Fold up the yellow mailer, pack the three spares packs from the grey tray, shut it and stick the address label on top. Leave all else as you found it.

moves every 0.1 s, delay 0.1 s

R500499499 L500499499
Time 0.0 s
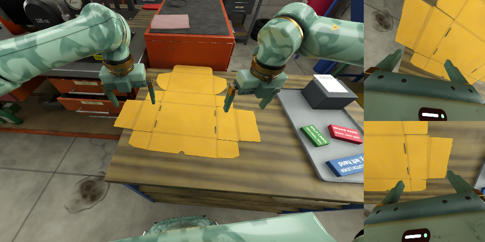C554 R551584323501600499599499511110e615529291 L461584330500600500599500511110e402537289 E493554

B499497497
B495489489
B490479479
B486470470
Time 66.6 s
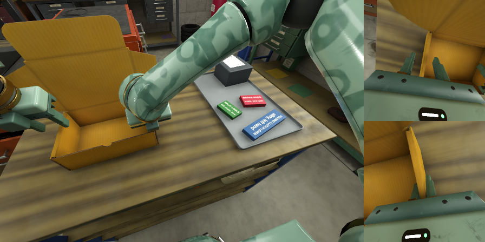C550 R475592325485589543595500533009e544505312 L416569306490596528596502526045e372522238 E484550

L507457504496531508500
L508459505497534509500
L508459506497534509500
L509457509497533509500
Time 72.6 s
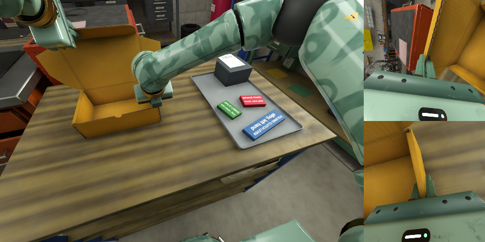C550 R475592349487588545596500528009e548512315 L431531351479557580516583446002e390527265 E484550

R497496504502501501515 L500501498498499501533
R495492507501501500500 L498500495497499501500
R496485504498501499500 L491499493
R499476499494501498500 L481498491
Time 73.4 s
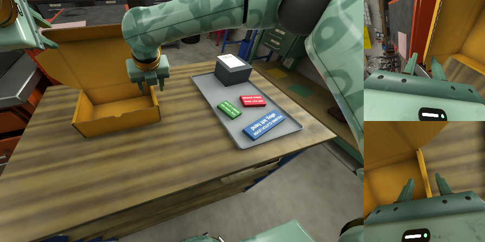C550 R475575350491595530596500529064e548508314 L417530344478558578516581444035e383528257 E484550

R546488499495480498500 L473502492493501496500
R560497500498473498500e566507502 L480505497487502493500
R567501500500470498500e572513497 L485507501481503489500
R568502500500469499500e570518491 L487509503478504487500
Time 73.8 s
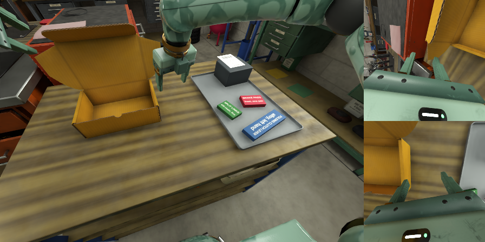C550 R496570349486597521581499558081e568508314 L406532342484570570520572433045e378528250 E484550

R570502500499468498500 L486511504476505486500
R570502500499468498500 L487510504476505486500
R570502499499468498500 L488509503478504487500
R570502500499468498500 L490508503482503489500
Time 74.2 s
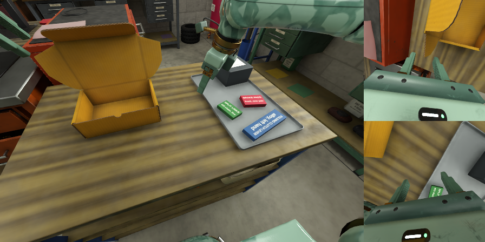C550 R525570349480597511545499589081e596516308 L400536343506591541526538411045e384523258 E484550

R567503500499469498500 L494505502490501494500
R563506501500471498500
R557510502500478498500
R548515504500488499500
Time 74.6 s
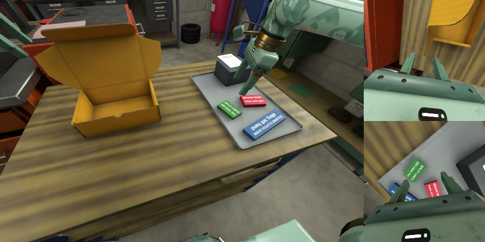C550 R553572349478598501503499600081e613525298 L398538344514595529526525407045e391519264 E484550

R540520507500495499500
R532521508
R523517506
R516512504e504501495
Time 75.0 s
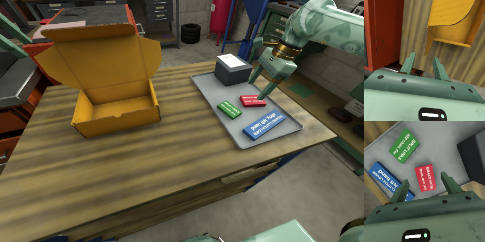C550 R569580352479598499495500600081e619530292 L398538344514595529527525407045e391519264 E484550

R509506502
hold
hold
R500500499
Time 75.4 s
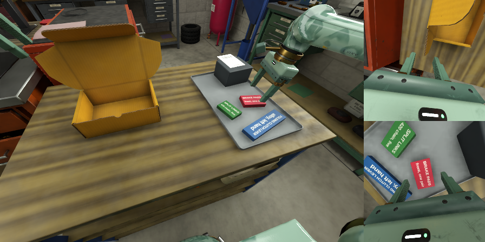C550 R572583353479598499495500600081e620531291 L397538344514595529527525407045e391520264 E484550

hold
hold
L500499498
L501498498
hold
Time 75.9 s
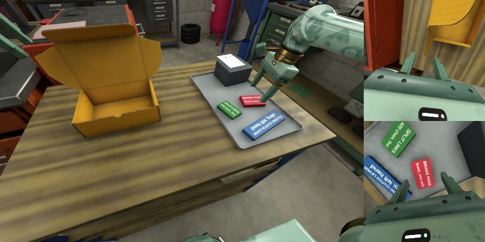C550 R572583353479598499495500600081e620531291 L398538344514595529527525407045e391520264 E484550

hold
hold
R499506499
R498513499
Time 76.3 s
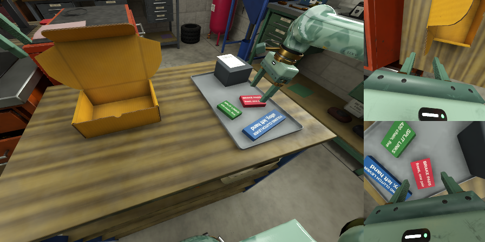C550 R572583353479598499495500600081e620531291 L398538344514595529527525407045e391519264 E484550

R498516499
R498517499
R498515498
R498511498
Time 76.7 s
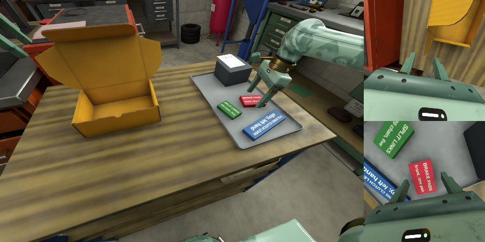C550 R571591353479598499495500600081e620533292 L398538344514595529527525407045e391519264 E484550

R499506499
hold
R500499500500499500500
R500499499500499500470
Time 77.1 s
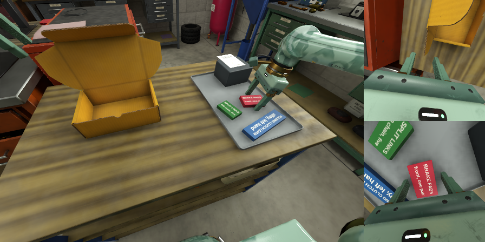C550 R571593353479598499495500600081e620534292 L398538344514595529527525407045e391519264 E484550

R500499499500500500500
hold
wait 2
R501499500500500500496
hold
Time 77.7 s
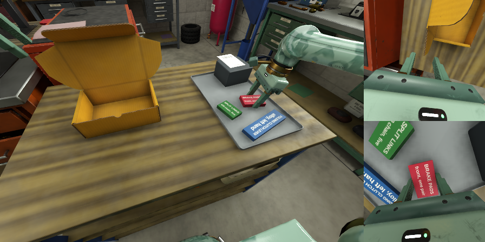C550 R571593353479598499495500600054e620534292 L398538344514595529527525407045e391519264 E484550

R500499499
hold
R500497499
R500487500
R498476500
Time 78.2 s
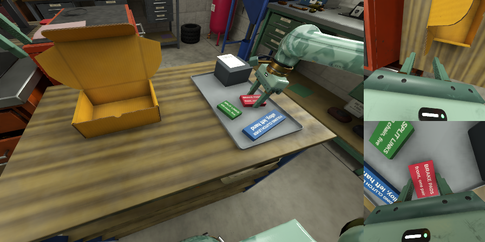C550 R571592353480598499495500600054e620534292 L398538344514595529527525407045e391519264 E484550

R486468498500499500500
R472466495501497500500
R453473492501496500500
R438481490501495500500e474485524
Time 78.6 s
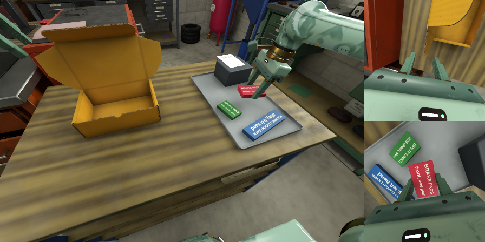C550 R563580352480598499492499600054e618530294 L398538344514595529527525407045e391519264 E484550

R431486490502494501500e469485526
R431487489502494501500e466486525
R432487489502494501500e461487525 L500499499
R432487489502494501500e457486523
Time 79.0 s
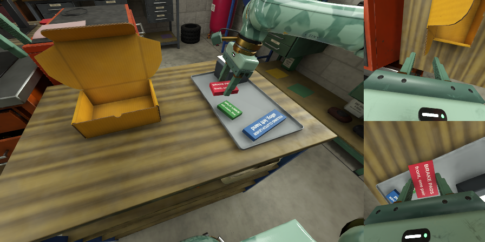C550 R533573347480598500484497599054e605524304 L398537344514595529527525407045e391519264 E484550

R432487489501494501500e453487521
R431488489501494501500e447488519
R430490489502494501500e443490516
R429491489502495501500e441491511
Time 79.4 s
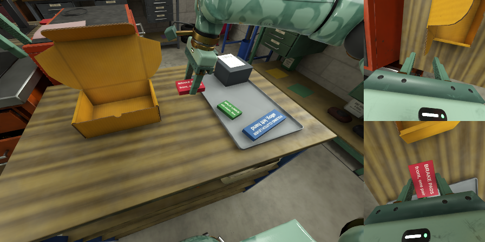C550 R503568343479598500475495597054e584518314 L398538344514595529527525407045e391519264 E484550

R430494489e439493506
R429496489
R430499490
R430500491
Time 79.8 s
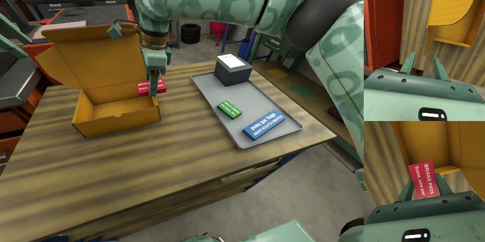C550 R473566339479598500471494596054e557515317 L398538344514595529527525407045e391519264 E484550

R432501491
R438505491
R454519493
R472533496
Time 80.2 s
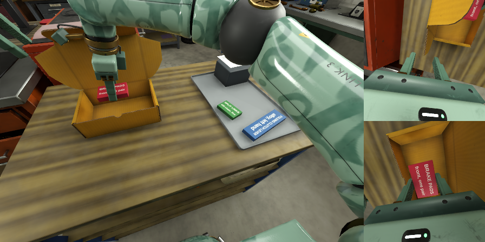C550 R445569335479598500471494596054e527518310 L398538344514595529527525407045e391519264 E484550

R487540499e487522498
R495539500500500501500e497519501
R499531501e501516502
R500524500e501512501
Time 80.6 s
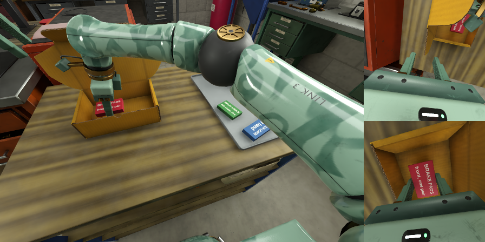C550 R439585334479598500471493596054e519527308 L398538344514595529527525407045e391519264 E484550

R501518500
R501514500
R501508500
hold
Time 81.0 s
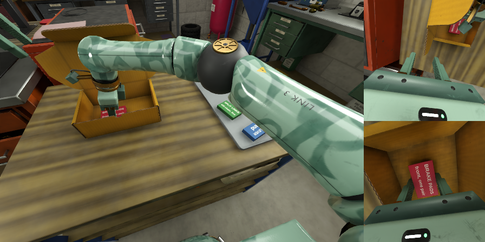C550 R440593334478598500471493596054e519532308 L398538344514595529527525407045e391519264 E484550

hold
R500500500500500500510
R500500500500500500509
hold
hold
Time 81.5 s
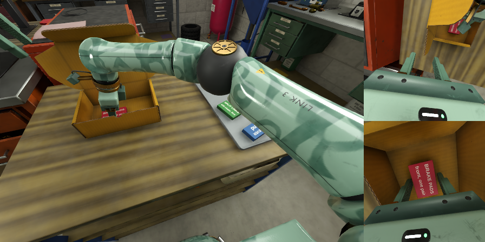C550 R440593334479598500471494596063e519533308 L398538344514595529527525407045e391519264 E484550

R500497499
R501487499
R502474500
R503460500
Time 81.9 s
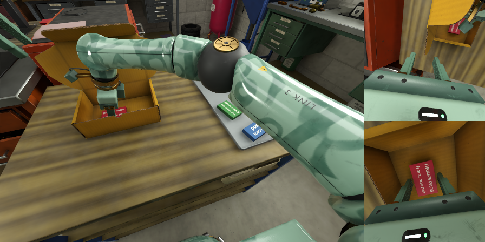C550 R440589334479598500471493596063e519531308 L398538344514595529527525407045e391519264 E484550

R505452500500501500497
R519455500500507500500
R535466500499514500500e540467512
R554482502499521501500
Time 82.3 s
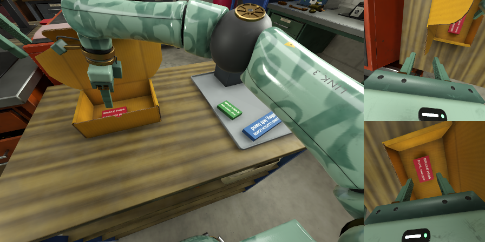C550 R445571335478598502479493597060e524521309 L398538344514595529527525407045e391519264 E484550

R566496502498526500500
R572502501497528500500
R572504501497529500500
R574504501498530500500e565484494
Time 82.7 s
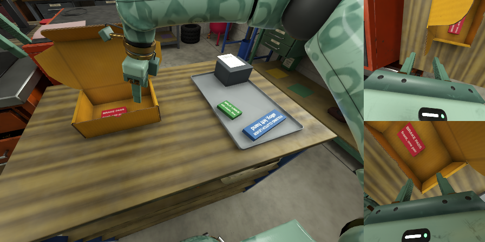C550 R473569335479597509517495598060e551510315 L398537344514595529527525407045e391519264 E484550

R573504501498530500500e564486488
R573503501497529500500e562491484
R573504502497529500500e560495480
R572505502497530500500
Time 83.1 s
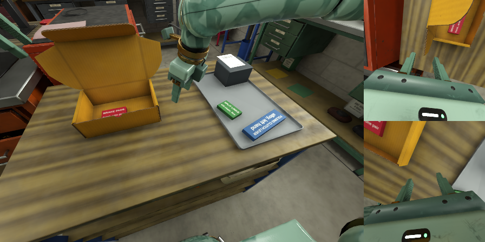C550 R504570336483597515557498582060e579505311 L398538344514595529527525407045e391519264 E484550

R568507502497528500500
R559511504498521499500
R551515506499513499500
R542520507499507499500e531524487
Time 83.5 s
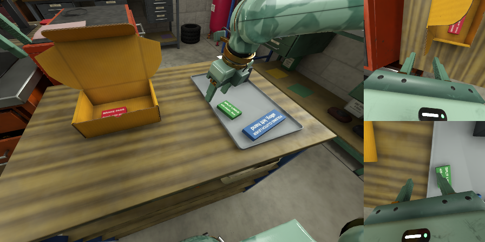C550 R531574338488598517582500557060e602507301 L398538344514595529527525407045e391519264 E484550

R534522507e524526491
R525519507
R518513505
R509506502
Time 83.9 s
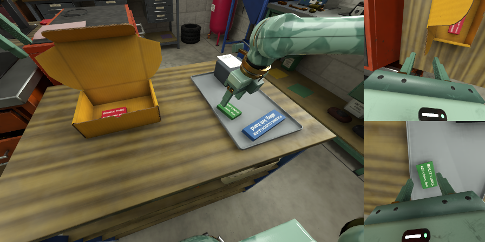C550 R544582341489598517584501554060e612517296 L398538344514595529527525407045e391520264 E484550

hold
L500499499
hold
R500501499
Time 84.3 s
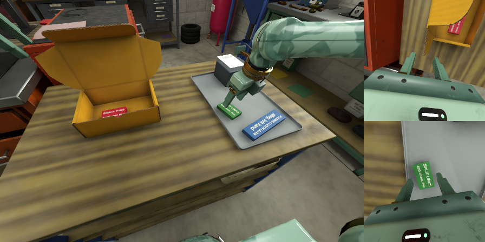C550 R546583341489598517584500554060e614519296 L398538344514595529527525407045e391520264 E484550

R501506496501498500500
R502512494501496500500
R502515495500497500500
R502517497
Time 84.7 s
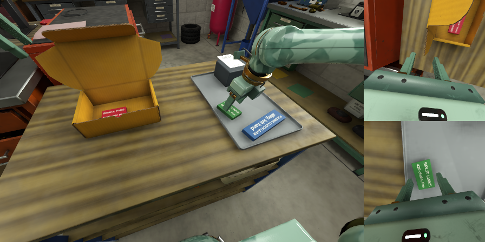C550 R546587340488598517582500557060e615520295 L398538344514595529527525407045e391520264 E484550

R501516498
R500512499
R500506499
hold
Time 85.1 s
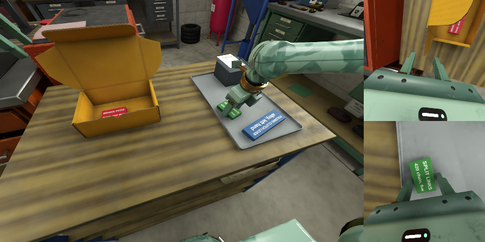C550 R547593339488598517582500557060e615523296 L398538344514595529527525407045e391520264 E484550

hold
R500499500500500500487
hold
hold
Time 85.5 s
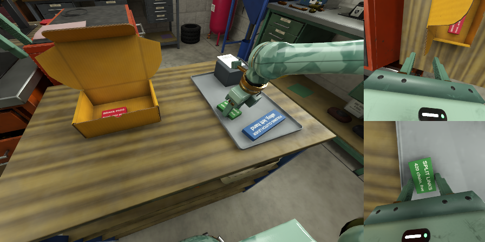C550 R547593339488598517582500557049e615523296 L398538344514595529527525407045e391520264 E484550

R500499499500500500496
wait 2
R501488500
R499477500500499500500
R493470499500496500500
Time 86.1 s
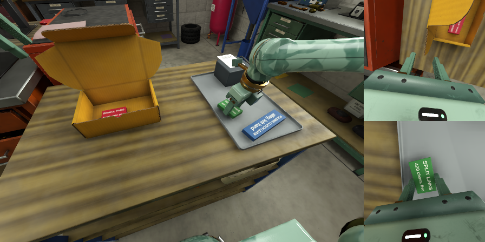C550 R547590339488598517582500557049e615523296 L398538344514595529527525407045e391520264 E484550

R485469500501492500500
R475474500501483500500
R465480500502473499500
R458485501502467499500e472488519
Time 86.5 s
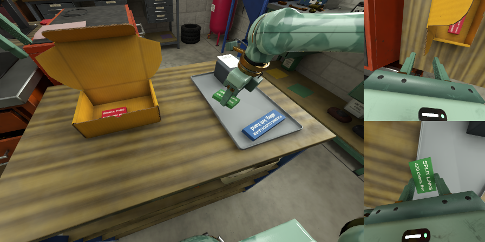C550 R538578340486598515569499572049e612517297 L398538344514595529527525407045e391520264 E484550

R456487501502467500500
R455486500502468500500
R455486500503468500500
R455488500503467500500
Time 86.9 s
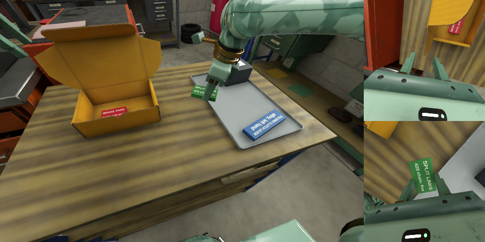C550 R519572340481598509526496596049e598513306 L398537344514595529527525407045e391519264 E484550

R456489501502467500500
R456490501502470500500
R456491501502475500500
R450493501501485500500e452497509
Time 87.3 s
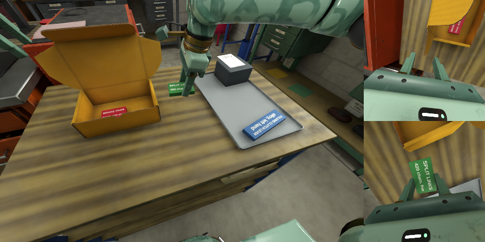C550 R500568341479598502480494598049e581513313 L398538344514595529527525407045e391519264 E484550

R443496501
R438499501
R440505501501500501500
R456520501
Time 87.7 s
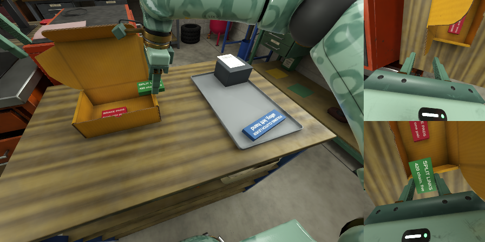C550 R475567341479598499471494596049e557513316 L398538344514595529527525407045e391520264 E484550

R474533501
R489539501
R496538500e497517503
R499531499
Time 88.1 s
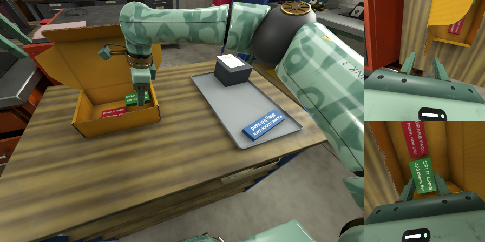C550 R464582342478598500471494595049e544522317 L398538344514595529527525407045e391519264 E484550

R500523500
R501518500
R501514500
R501508499
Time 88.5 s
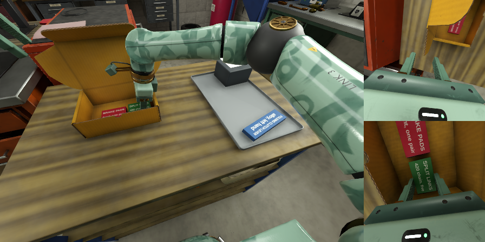C550 R464592342478598500471493595049e544527318 L398537344514595529527525407045e391519264 E484550

R500502499
hold
hold
R500500499500501500510
R500500499500501500509
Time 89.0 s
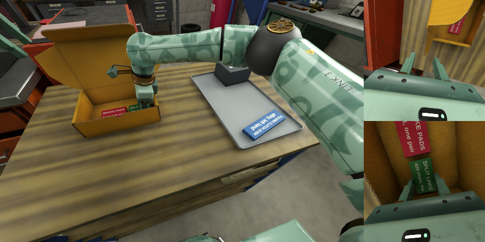C550 R464593341478598500471493595049e544528318 L398538344514595529527525407045e391519264 E484550

hold
R500499500
R501497500
R501486500
R502473500
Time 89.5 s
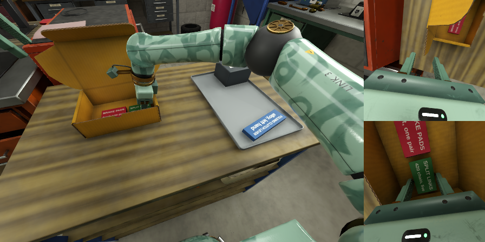C550 R464593341478598500472493596058e544528318 L398538344514595529527525407045e391519264 E484550

R502459499
R506450499500499500505
R521456495500498500500e521472497
R539468491500497499500
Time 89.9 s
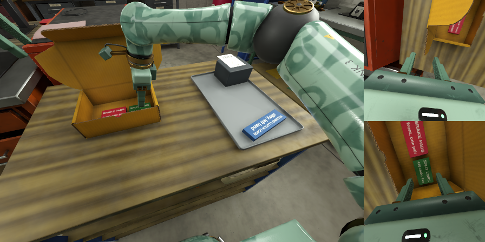C550 R465577342478598500471493596063e545520317 L398538344514595529527525407045e391519264 E484550

R556484487499496499500
R568497483498494499500
R573503482498494499500
R572503482498494499500
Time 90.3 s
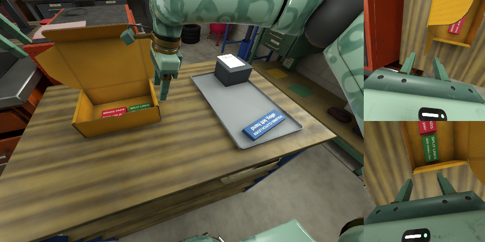C550 R487569336479598499466494594063e568514316 L398538344514595529527525407045e391519264 E484550

R572503481498494499500e566505479
R572504481498494498500
R572504482498494498500
R572504482498493498500
